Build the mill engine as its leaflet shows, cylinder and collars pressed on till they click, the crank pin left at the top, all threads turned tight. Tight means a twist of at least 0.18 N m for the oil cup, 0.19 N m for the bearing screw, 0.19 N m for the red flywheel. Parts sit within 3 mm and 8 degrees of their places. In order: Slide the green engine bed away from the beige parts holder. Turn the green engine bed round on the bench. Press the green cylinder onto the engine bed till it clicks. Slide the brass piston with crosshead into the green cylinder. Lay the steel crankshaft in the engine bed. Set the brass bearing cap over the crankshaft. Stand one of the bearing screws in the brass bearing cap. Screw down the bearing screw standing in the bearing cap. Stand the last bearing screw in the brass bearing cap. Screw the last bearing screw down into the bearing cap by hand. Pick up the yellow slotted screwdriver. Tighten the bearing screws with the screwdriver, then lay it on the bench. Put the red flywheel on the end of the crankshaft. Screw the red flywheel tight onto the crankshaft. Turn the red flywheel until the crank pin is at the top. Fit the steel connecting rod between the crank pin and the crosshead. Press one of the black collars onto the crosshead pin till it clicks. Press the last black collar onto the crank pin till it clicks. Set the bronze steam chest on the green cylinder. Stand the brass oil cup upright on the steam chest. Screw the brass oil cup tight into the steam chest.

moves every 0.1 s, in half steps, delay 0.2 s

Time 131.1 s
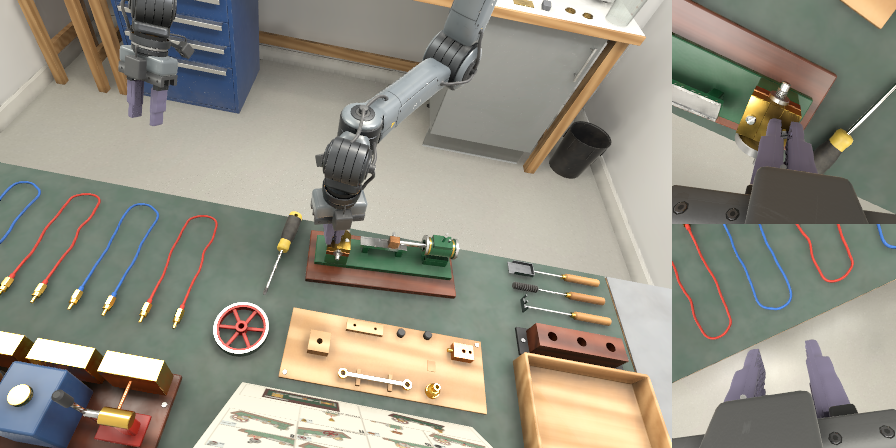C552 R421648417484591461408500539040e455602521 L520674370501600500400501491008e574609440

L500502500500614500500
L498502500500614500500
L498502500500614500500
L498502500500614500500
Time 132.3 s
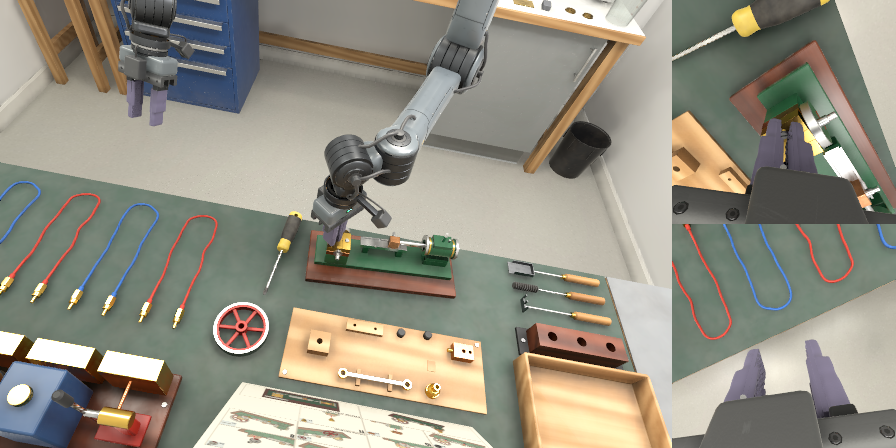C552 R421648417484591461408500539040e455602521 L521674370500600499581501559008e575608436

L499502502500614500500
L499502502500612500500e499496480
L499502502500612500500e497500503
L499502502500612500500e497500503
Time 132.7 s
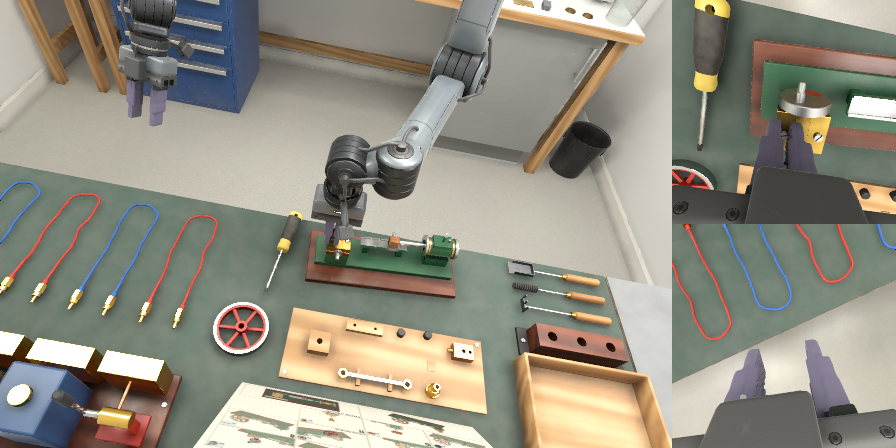C552 R421648417484591461408500539040e455602521 L520674370500600500597500476008e575608428

L500502502502612500500e497498497
L500502502502614500500e501496479
L500502502500606500500
L500502502500564500500
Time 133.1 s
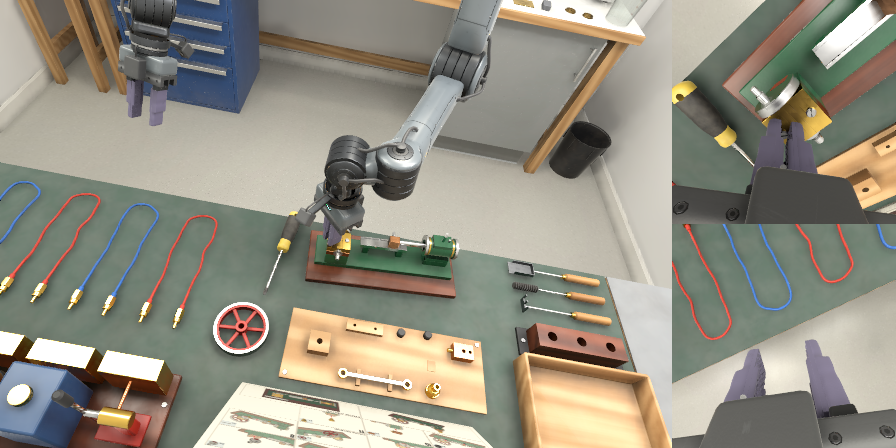C552 R421648417484591461408500539040e455602521 L520674370500600500545500411008e574608428

L500502502500522500500
hold
hold
L500502502502498500510
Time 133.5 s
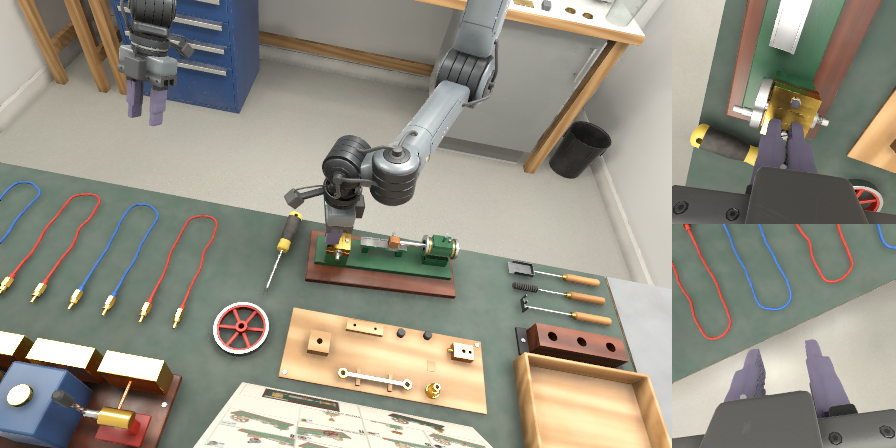C552 R421648417484591461408500539040e455602521 L520674370500600500506500400008e576606422

L500502502502498500508
hold
hold
hold
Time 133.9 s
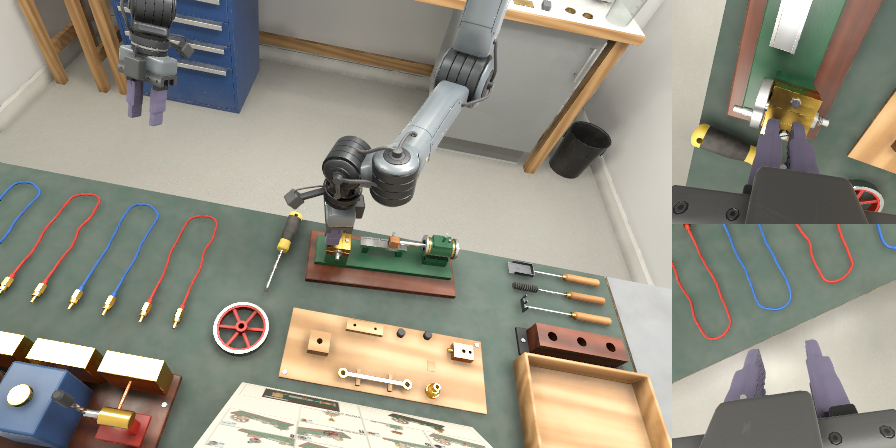C552 R421648417484591461408500539040e455602521 L520674370500600501507501400017e575606422

hold
L500500500500474500500
L500500498500430500500e491508539
L500500500500400500500
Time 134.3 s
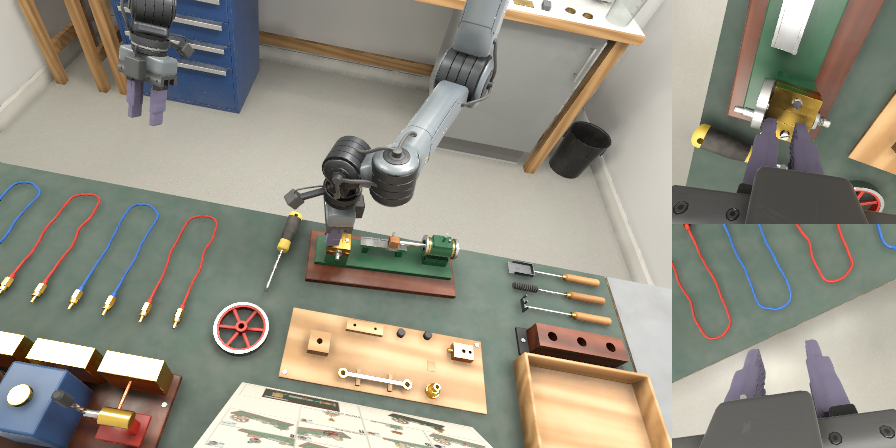C552 R421648417484591461408500539040e455602521 L520674370500600501509501400016e575606422

L500500502500390500500
L500500500498388499500
L500500500498388499500
L500500500500388500500
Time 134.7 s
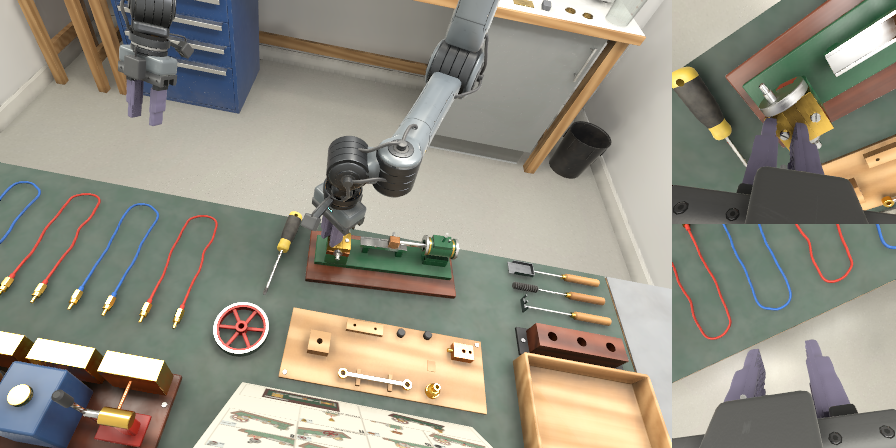C552 R421648417484591461408500539040e455601521 L520674370499600501574501433016e573608431

L500500500500388500500
L500500500500390500500
L500500500498390500500
L500500500498390500500
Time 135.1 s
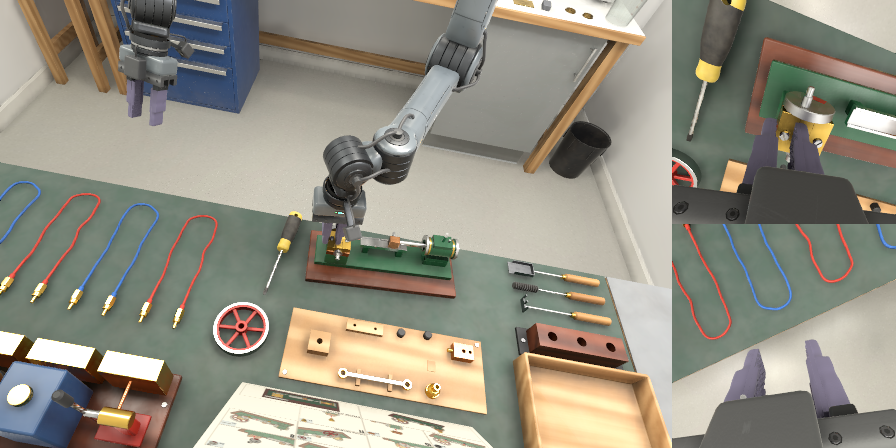C552 R421648417484591461408500539040e455601521 L520674370500600500599500513016e574608437

L502500500500390500500
L500500500500390500500
L498500500500390500500
L500500500500388500500
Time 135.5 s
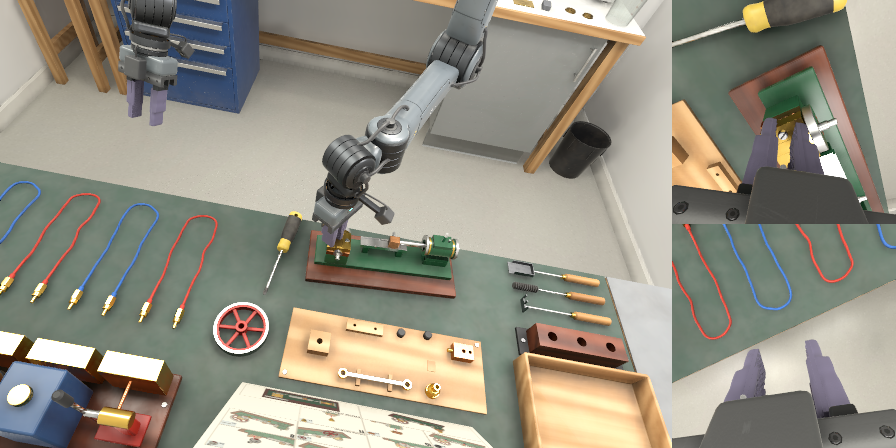C552 R421648417484591461408500539040e455601521 L521674370499600500557501582016e575608441

L500500500500388500500
L500500500500390500500
L500500500500390500500
L500500500500390498500
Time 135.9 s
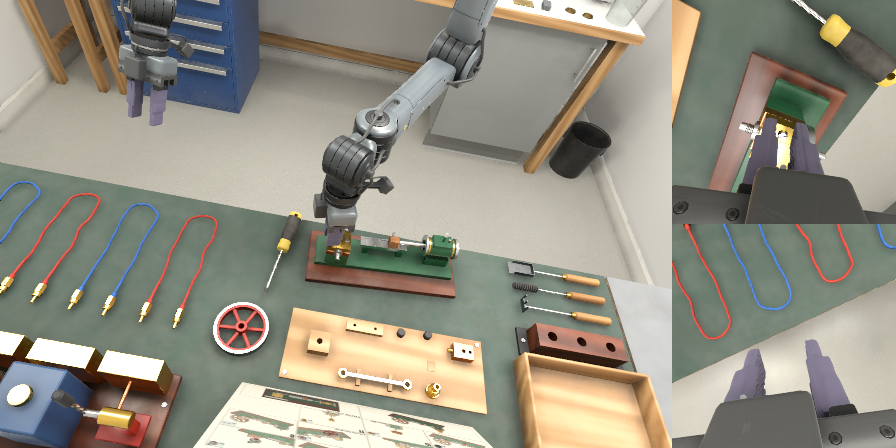C552 R421648417484591461408500539040e455601521 L520674370500600499475501597016e575608442

L500500500500390500500
L500500498500390500500
L500500500500388500500e474500486
L500500500500390500500
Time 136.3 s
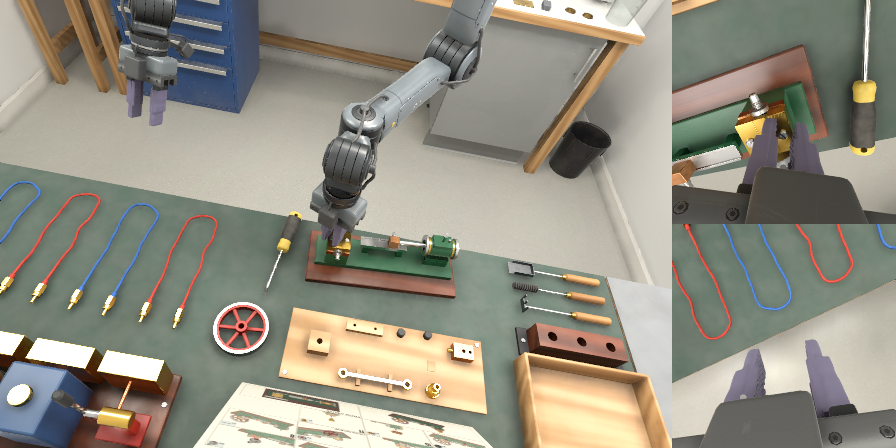C552 R421648417484591461408500539040e455601521 L520674370500600500411500546016e574608441

L500500500500388500500
L502502500502390500500
L500500500500390500500
L500500500500388498500e475498490
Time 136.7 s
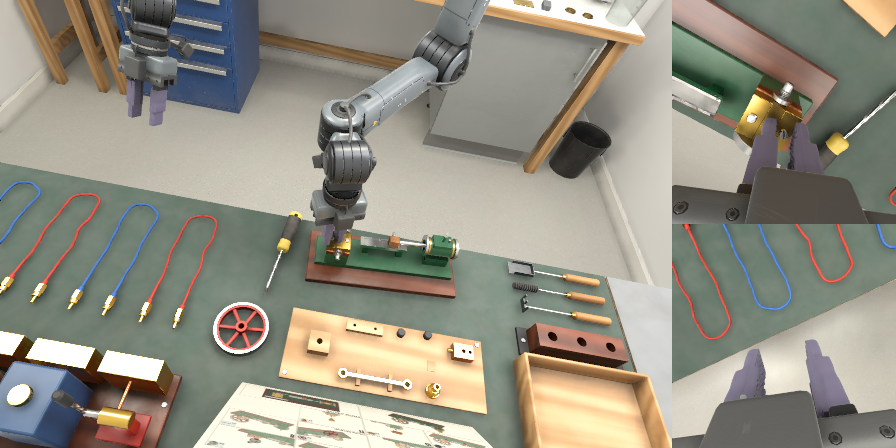C552 R421648417484591461408500539040e455601521 L521674370500600500407500463016e568608439

L500500500502390500500e490500494
L500500500500390500500e498500499
L500500500500388500500e500500502
L500500500500388500500e499500502
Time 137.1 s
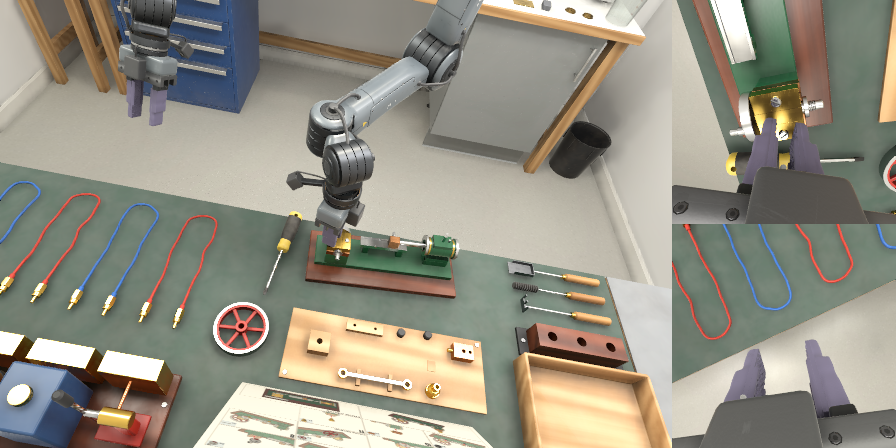C552 R421648417484591461408500539040e455602521 L520674370500600501466501406016e563608437

L500500500500390500500e496498501
L500500500500390500484e499500502
L500500500500388500500e499500502
L500500500500414500500e498500500
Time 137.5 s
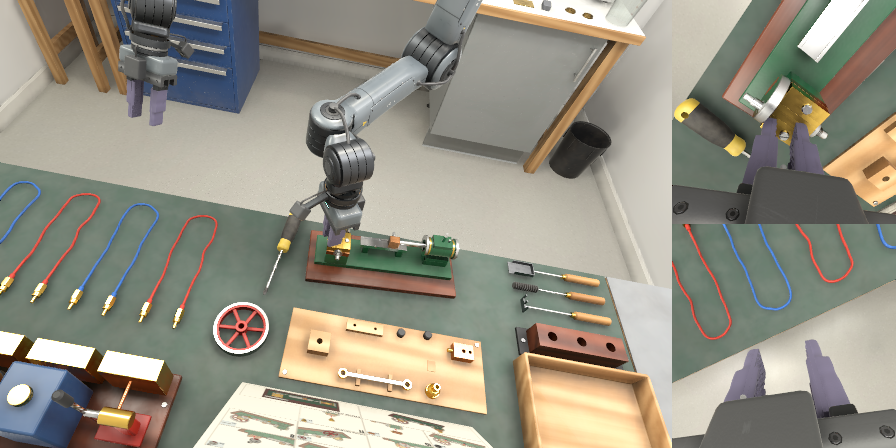C552 R421648417484591461408500539040e455602521 L520674370500600500548501412016e562608438

L500500500500460500500
L500500500500490500500
hold
L498500500500526500500
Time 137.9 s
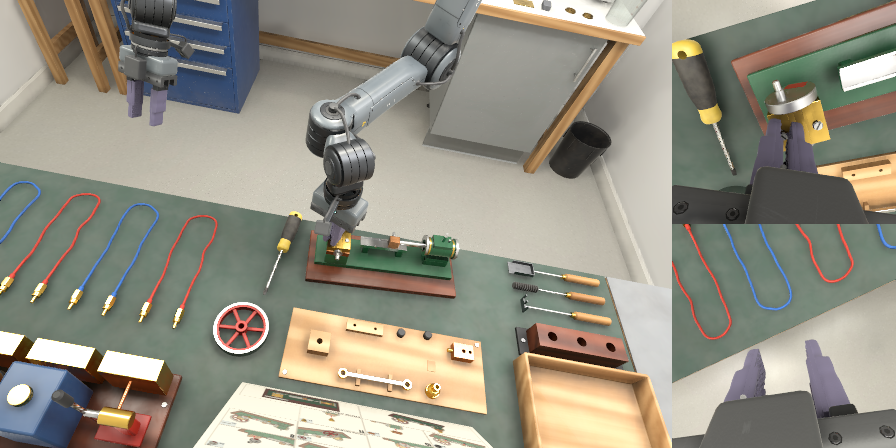C552 R421648417484591461408500539040e455602521 L520674370499600500584501446008e562608438

L498500500500570500500
L498500500500602500500
L498500500500610500500
L498500500500612500500
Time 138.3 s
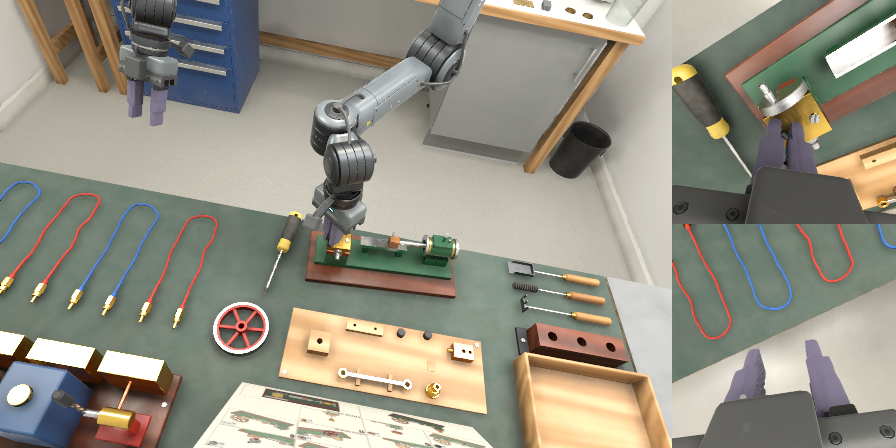C552 R421648417484591461408500539040e455602521 L521674370500600500561501421008e564608438

L498500500500612500500
L499500502500610500500
L499500502500610500500
L499500502500610500500
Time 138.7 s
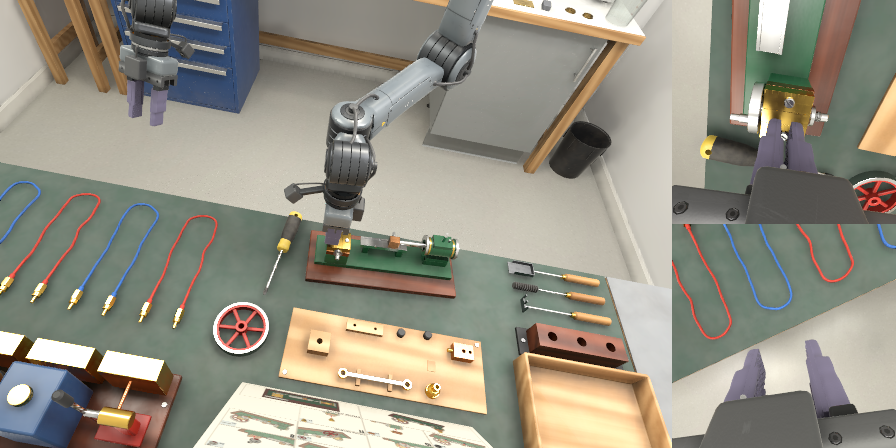C552 R422648417484591461408500539040e455602521 L521674370500600500491500400008e570608440

L499500502502612500500
L499500502502612500500
L499500502500610500500
L499500502500610500500
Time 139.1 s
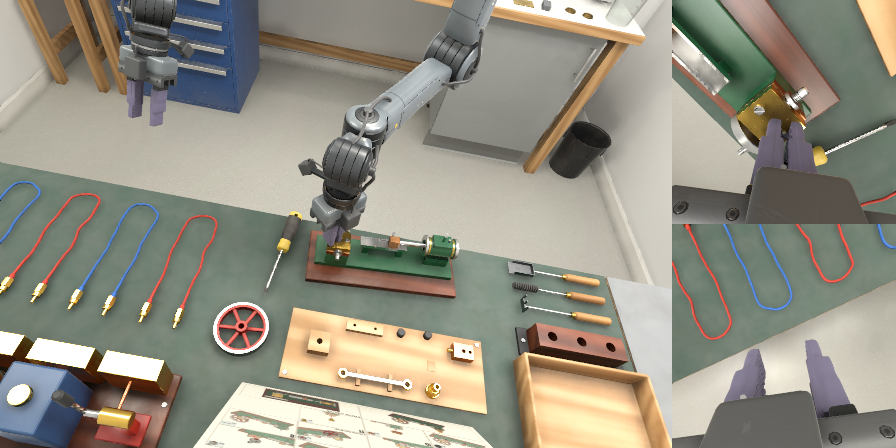C552 R421648417484591461408500539040e455602521 L520674370500600500413500450008e574609441

L500500502500610498500
L500500502500612498500
L500500502502610500500
L500500502502610500500
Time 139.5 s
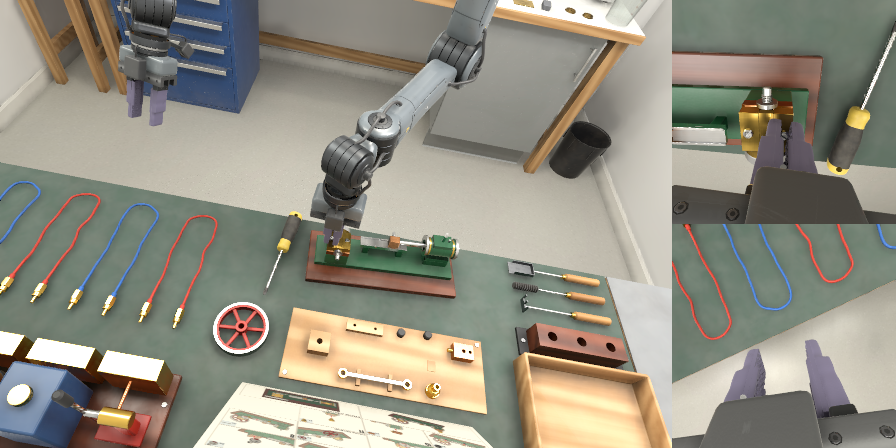C552 R421648417484591461408500539040e455602521 L520674370500600499402500522008e576609441

L500500502500612500500
L500500500500612500500
L500500500500610498500
L500500500500610500500
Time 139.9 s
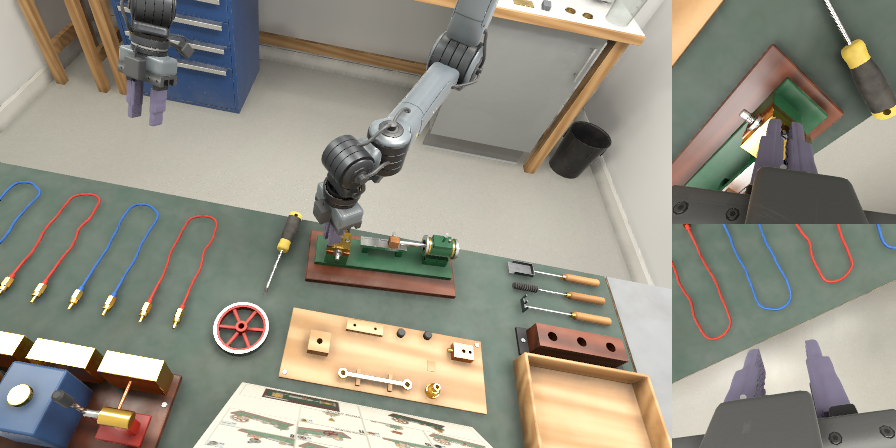C552 R421648417484591461408500539040e455602521 L520674370500600500462500592008e575609440

L500500500500610500500
L500500500500610500500
L500500500500610500500e500496459
L500500500498612500500
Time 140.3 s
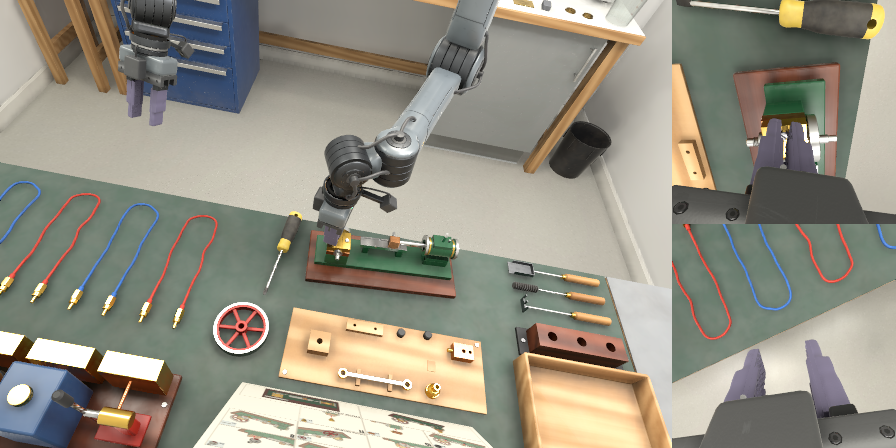C552 R421648417484591461408500539040e455602521 L520674370500600500534500594008e575608436

L500500500500612500500e504496474
L500500500500610500500e499500496
L498500500500610500500e500500500
L498500500500612500500e497502505
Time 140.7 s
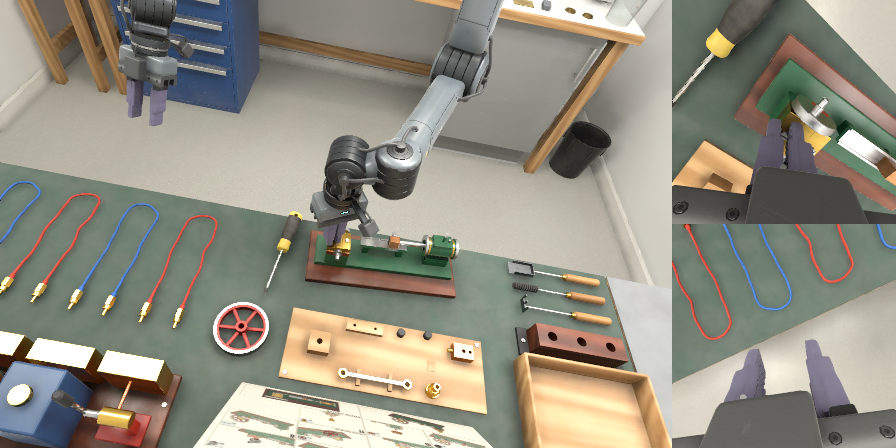C552 R421648417484591461408500539040e455601521 L520674370500600500596500527008e575607428

L498500500500612502500e499502502
L498500500500612502500e496502501
L498500500500612502500e498500499
L498500500500612502500e500498490
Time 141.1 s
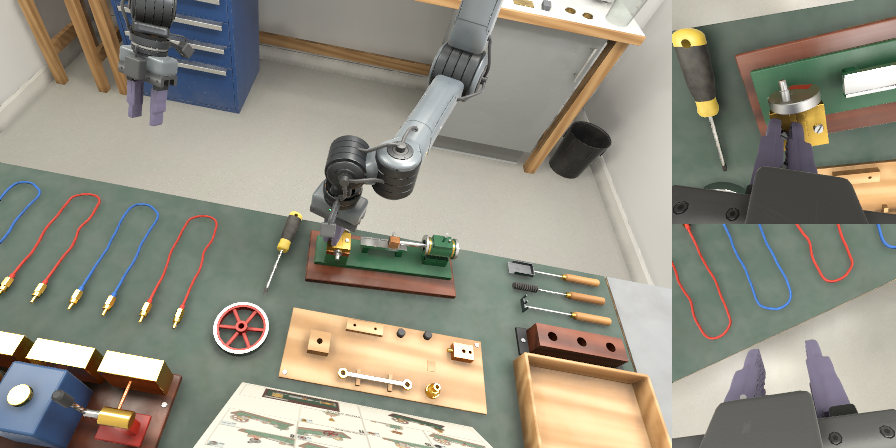C552 R421648417484591461408500539040e455602521 L521674370500600500584500446008e574608428

L499500502500612500500e502496481
L499500502502588500500
L499500502502542500500
hold
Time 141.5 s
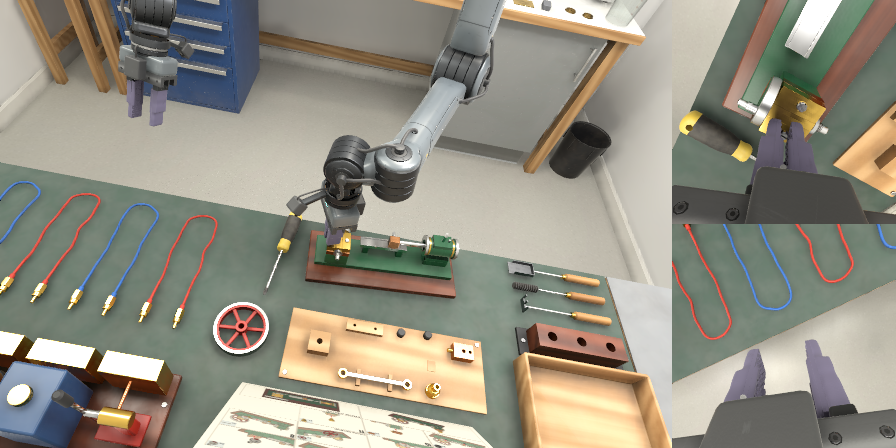C552 R421648417484591461408500539040e455602521 L521674370500600500517500401008e575607426

hold
L499500502502500500510
L499500502500500502508
hold
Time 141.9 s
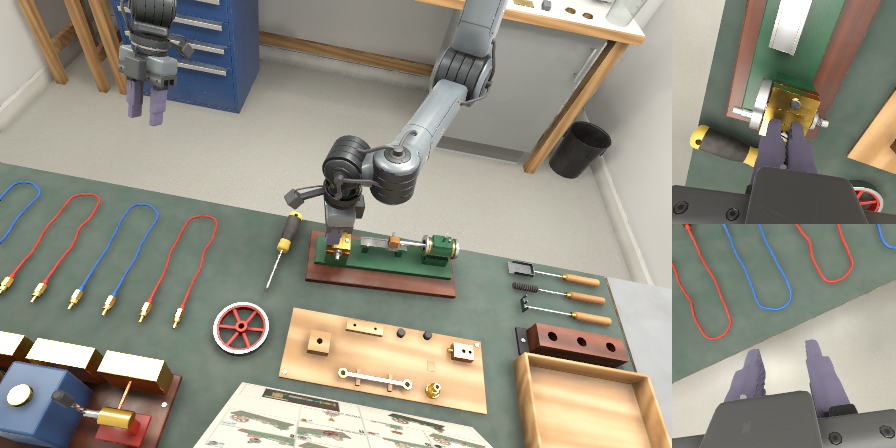C552 R421648417484591461408500539040e455602521 L521674370500600500506500400008e575607424

L499500502502498500500
hold
hold
hold
